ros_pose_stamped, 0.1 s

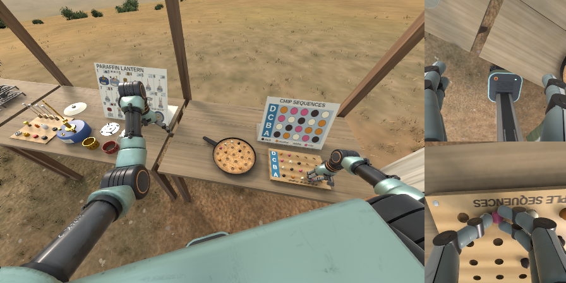R 299 -640 39, 0 0 -100, 41 91 0, 7, tips 0 -12 145, 12 12 146, -12 11 146. L 628 150 267, 0 0 -100, 0 -100 0, 126, tips 0 75 145, 12 -74 147, -12 -74 147. Base. Camera 127 -20 793, 59 -14 -79, -23 -97 0
right_pose: {position: {x: 0.2986, y: -0.6404, z: 0.0393}, orientation: {x: 0.208, y: 0.978, z: 0.001, w: 0.001}}
right_gripper: {position: 0.0066}
right_thumb: {thumb_x: 0.0000, thumb_y: -0.0122, thumb_z: 0.1448}
right_index: {index_x: 0.0115, index_y: 0.0115, index_z: 0.1461}
right_middle: {middle_x: -0.0115, middle_y: 0.0115, middle_z: 0.1461}
left_pose: {position: {x: 0.6281, y: 0.1504, z: 0.2670}, orientation: {x: -1.000, y: 0.000, z: 0.001, w: 0.001}}
left_gripper: {position: 0.1261}
left_thumb: {thumb_x: 0.0000, thumb_y: 0.0751, thumb_z: 0.1454}
left_index: {index_x: 0.0115, index_y: -0.0741, index_z: 0.1465}
left_middle: {middle_x: -0.0115, middle_y: -0.0741, middle_z: 0.1465}
base: {forward: 0.0000, left: 0.0000, turn_left: 0.000}

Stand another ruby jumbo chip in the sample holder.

right_pose: {position: {x: 0.2987, y: -0.6411, z: 0.0393}, orientation: {x: 0.208, y: 0.978, z: 0.001, w: 0.001}}
right_gripper: {position: 0.0107}
right_thumb: {thumb_x: 0.0000, thumb_y: -0.0148, thumb_z: 0.1447}
right_index: {index_x: 0.0115, index_y: 0.0141, index_z: 0.1461}
right_middle: {middle_x: -0.0115, middle_y: 0.0141, middle_z: 0.1461}
left_pose: {position: {x: 0.6281, y: 0.1503, z: 0.2671}, orientation: {x: -1.000, y: 0.000, z: 0.001, w: 0.001}}
base: {forward: 0.0002, left: 0.0001, turn_left: 0.000}
